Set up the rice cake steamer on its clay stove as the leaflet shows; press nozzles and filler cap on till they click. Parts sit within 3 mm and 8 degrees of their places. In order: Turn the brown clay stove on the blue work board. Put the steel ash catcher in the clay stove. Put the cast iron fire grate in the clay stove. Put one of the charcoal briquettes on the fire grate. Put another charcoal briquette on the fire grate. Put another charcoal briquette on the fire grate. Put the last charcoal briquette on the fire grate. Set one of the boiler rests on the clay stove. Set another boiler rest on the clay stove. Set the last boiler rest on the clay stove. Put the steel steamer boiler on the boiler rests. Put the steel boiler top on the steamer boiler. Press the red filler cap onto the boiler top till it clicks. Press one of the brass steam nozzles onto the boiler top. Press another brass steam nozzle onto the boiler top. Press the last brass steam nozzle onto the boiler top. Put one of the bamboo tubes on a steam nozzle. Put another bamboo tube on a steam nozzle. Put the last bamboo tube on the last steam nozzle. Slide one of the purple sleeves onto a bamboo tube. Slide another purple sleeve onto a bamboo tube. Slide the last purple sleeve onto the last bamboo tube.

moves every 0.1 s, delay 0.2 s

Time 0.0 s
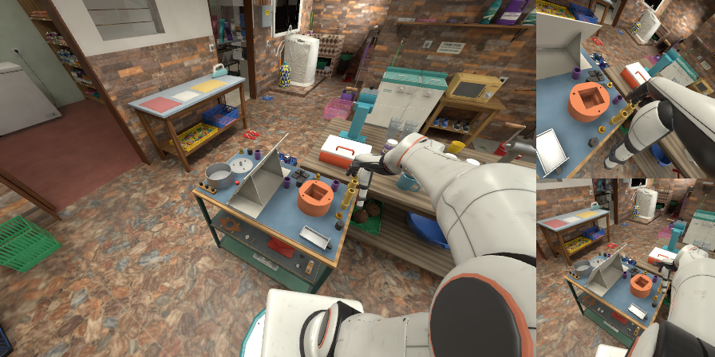C545 R586627369500600500513500599136t521485675i530648677m506649678r482650673l460647646e540533248

hold
R500499500
Re499503499
Re499507498
R500499499e498510497
Re498512497
Re498515497
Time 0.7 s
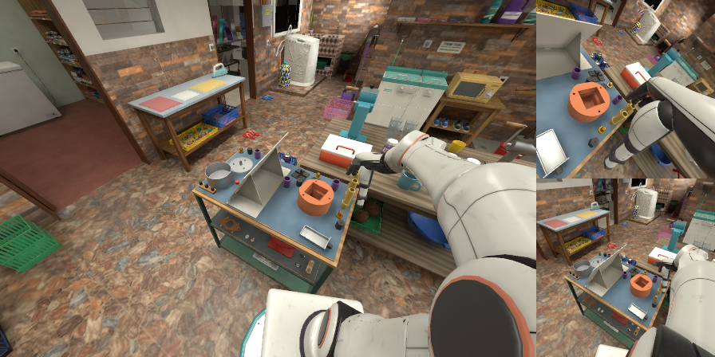C545 R586625369500600500513500599136t521485675i530648677m506649678r482650673l460647646e540533247

Re498517497
Re498519497
Re498520497
Re499521497
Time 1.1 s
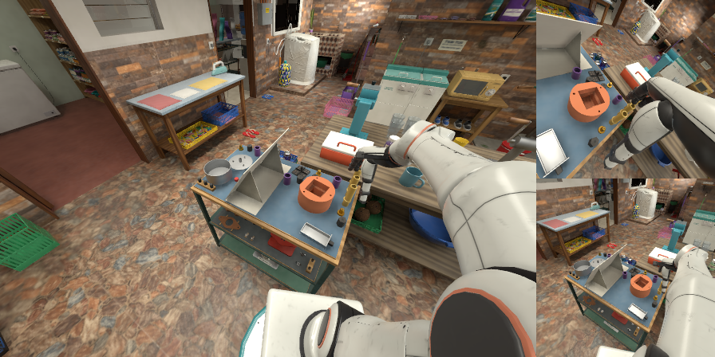C545 R586618369500600501513499599136t521484675i530648677m506649678r482650673l460647646e539533246

Re499521498
R501499500e499521498
Re499521499
Re500521499
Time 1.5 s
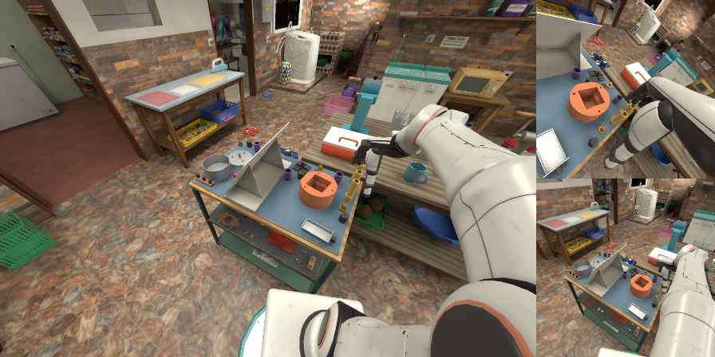C545 R586608369500600501513499599136t521484675i530648677m506649678r482650673l460647646e538533244

R500500500e500520499
Re500518500
Re500516500
Re500513500
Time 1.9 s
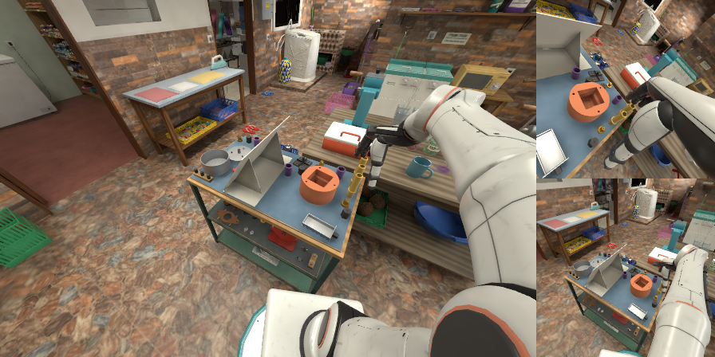C545 R586600369500600500513500599136t521484675i530648677m506649678r482650673l460647646e538533244

Re500510501
R500500500
R500501500e500504501
hold
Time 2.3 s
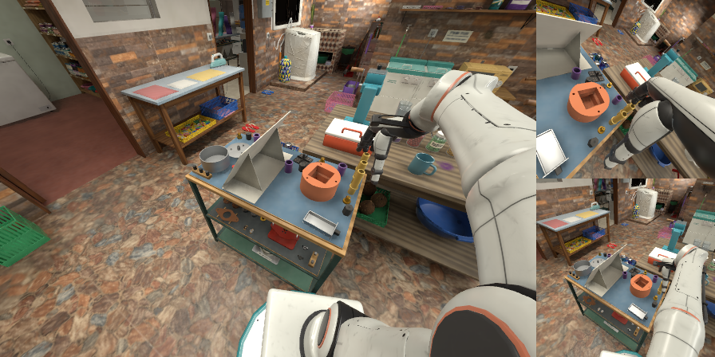C545 R586595369500600500513500599136t521484675i530648677m506649678r482650673l460647646e538533244

hold
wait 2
Ri500501500
Rt500493498i500509496m500504498r500501499
Rt498481491i500522487m500516490r500510494l500505497
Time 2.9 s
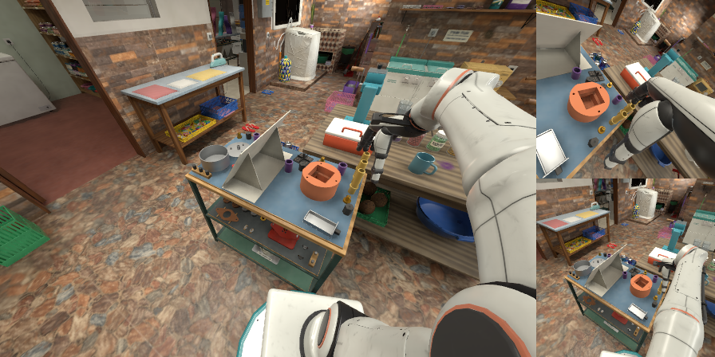C545 R586595369499600500513500599136t521484675i530648677m506649678r482650673l460647646e538533244

Rt499472483i500530479m500529481r500524485l499513491
Rt501473479i500522479m500528479r500530477l497523481
Rt500483484i500514485m500514486r500521481l497523478
Rt499491491i500509490m500507490r500508490
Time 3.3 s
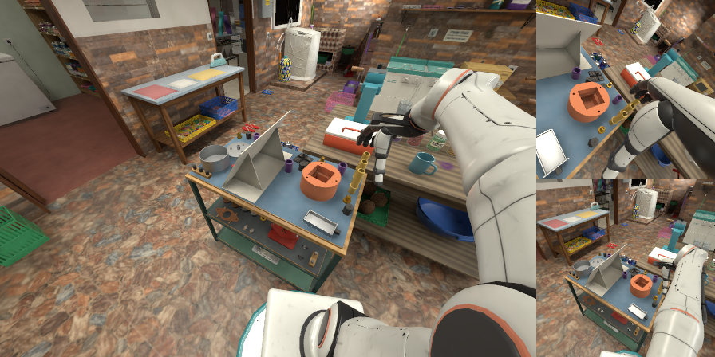C545 R586595369500600500513500599136t521456659i530676658m505677659r482673657l459662636e538533244

Rt500497496i500505494m500504494r500506493
Rm500504496l499505494
R500497500t501504502i500495506m500496505r500497503l500501499
R498489503t500505503i500495505
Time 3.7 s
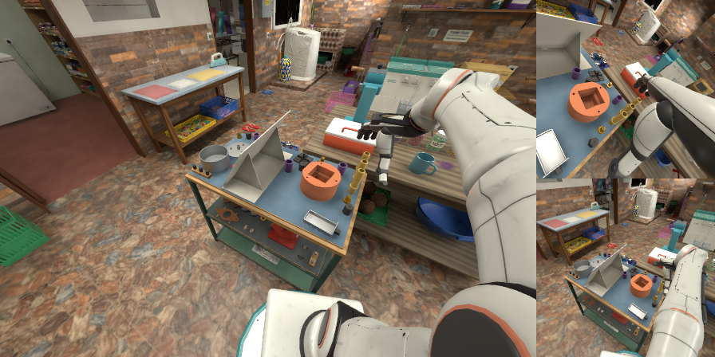C545 R586595369500600500513500599136t521447649i530684647m505685649r482685644l457675622e538533244

R493486509500501500500t500505504i500495505
R483497521t500503502i500498501m500499500
R476511531500501500500t500501500i500500501m500499500r500501500
R474524533500501500500t500501500r500500501
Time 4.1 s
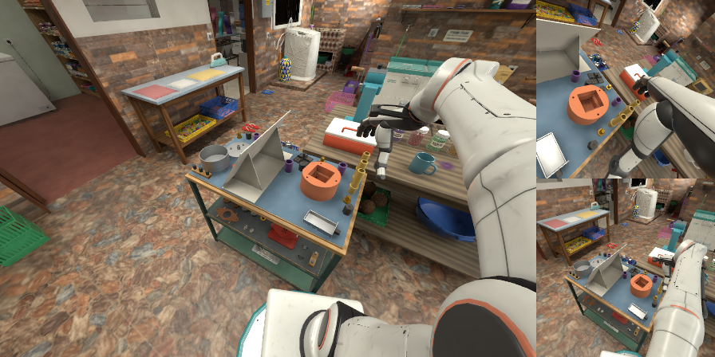C545 R582591374499600500514500599136t521453653i530679653m505680655r482680649l457675622e540533246

R475530532501502500500
R476534529i500499500
R477535528501501500500
R478538526
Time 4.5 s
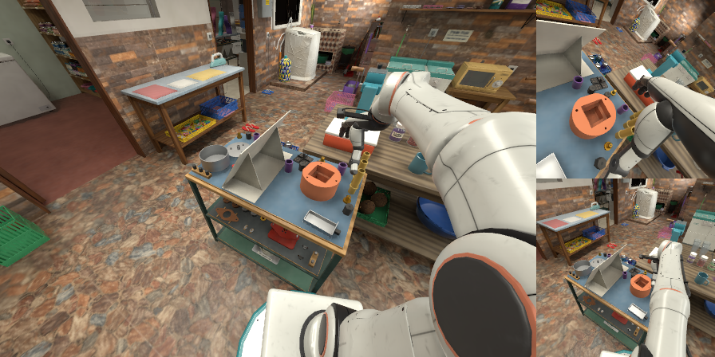C545 R571604387500600499516501599136t521454653i530679654m505679655r482680650l457675622e544532255

R480540524502501501500
R483542520502501501500
R487540515
R493533507
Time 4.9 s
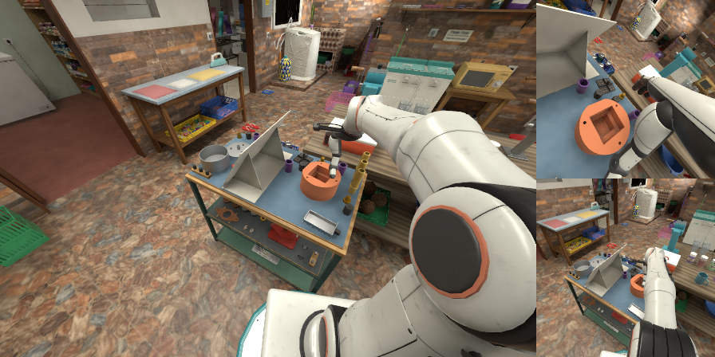C545 R563621398499600499518501598136t521454653i530678654m505679655r482680650l457675622e546533266

R497522502
R499511500
R500503499501501500500
hold
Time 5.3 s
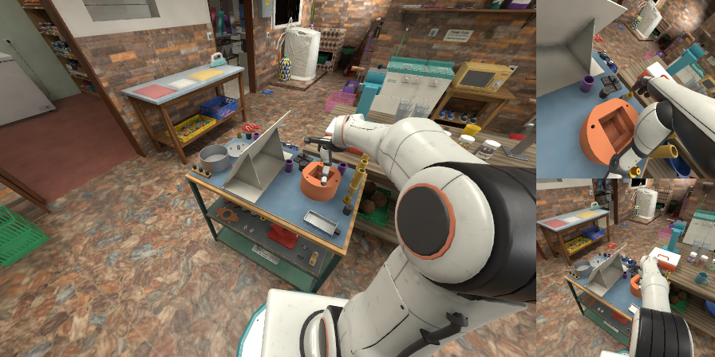C545 R561631401499600500518500598136t521454653i530678654m505679655r482680650l457675622e546534270

hold
R501511499t501503504i500497504m500497504r500496504l501496505
R501522498500499500500t500504507i500496505m500495505r500494505l502495506
R501527498i500495505m500495505r500494505l502495505
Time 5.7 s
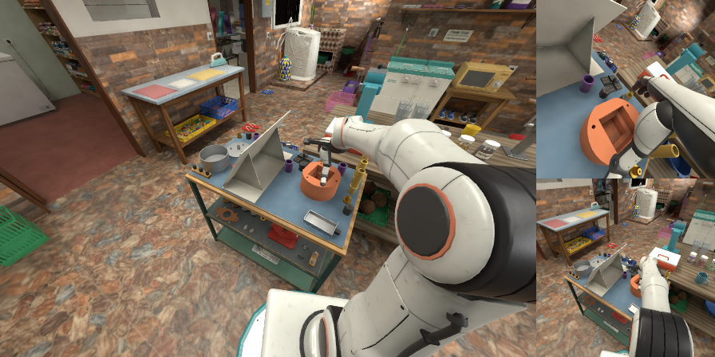C545 R561633401499600500519500598136t521455654i530678655m505678656r482679651l458674623e546534271

R501522499501500500500t500505504i500494505m500495504r500495505l501495505
R500514498t500504502i500494505m500495504r500496504l501494506
Ri500494505m500495505r500495504l500493506
R500499499t500502501i500495504m500495504r500495504l500494505
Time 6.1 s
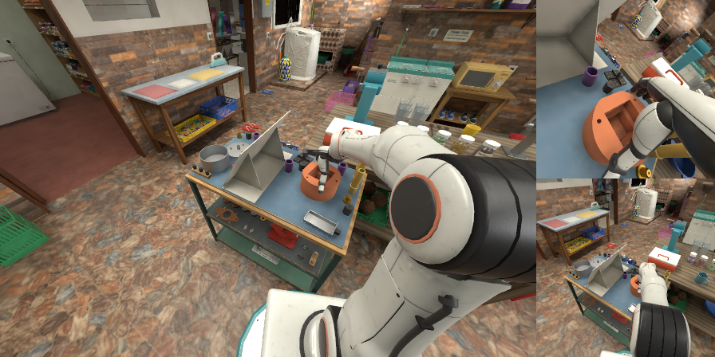C545 R561643400499600501518500598136t521461662i530669663m506670663r482671658l460663634e547534274

Ri500495504m500495504r500495504l500495504
Rt500502501i500495504m500495504r500495504l500496503
Ri500495504m500495504r500495504l500495503
Rt500504502i500494504m500495504r500495504l500495503
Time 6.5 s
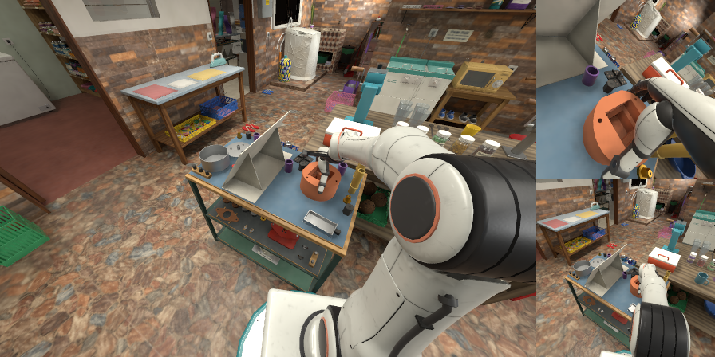C545 R561642400499600501518499598136t521464663i530664667m506665668r482665663l460657639e547534274

Rt500505503i500499500m500495504r500495504l500495504
Rt500505503m500494503r500494503l500495504
Rt500505503m500500499r500494503l500495503
Rt500506502i500495502m500496500l500501499
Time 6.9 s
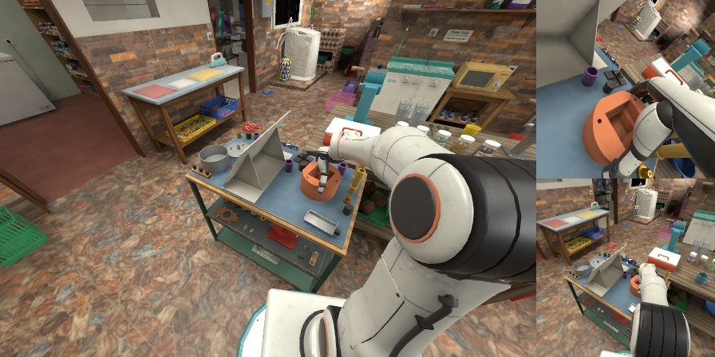C545 R561642401499600501518499598136t521469666i530662668m506660672r482658668l460650644e547534274

Rt501515505i500488505m500492502r500498501
Rt501525506i500482506m500487503r500496501
Rt501528507i499481506m500486503r500495502
Rr500494502
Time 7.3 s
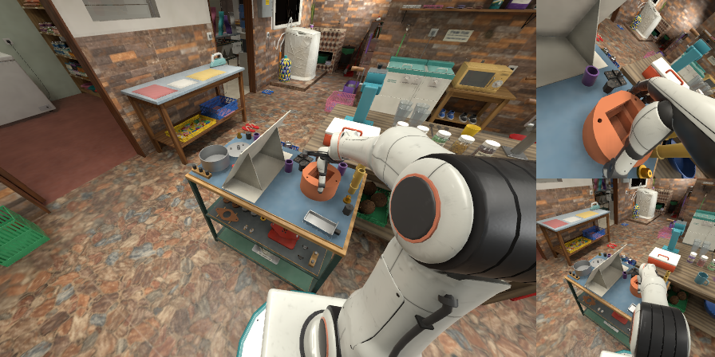C545 R561642400499600501518499598136t521474669i530661669m506661672r482656669l460651643e547534274

hold
Rt500526506
hold
R500500500500500500500
R501497500500498500500
R501493499500495500500
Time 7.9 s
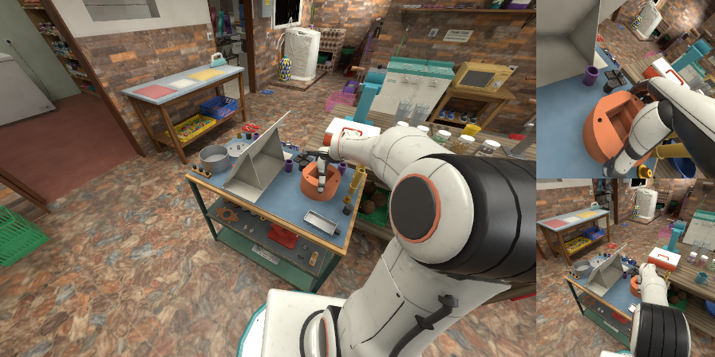C545 R561642400499600500517500598136t522475669i530661669m505661672r482656670l460651643e547534274

R501493499500490500500t497524505i500480507m501485503r501494502
R500493499500485500500t493524505i500479507
R500493499500482500500t488524505i501478507m503485503r502495501
R500493500500482501500
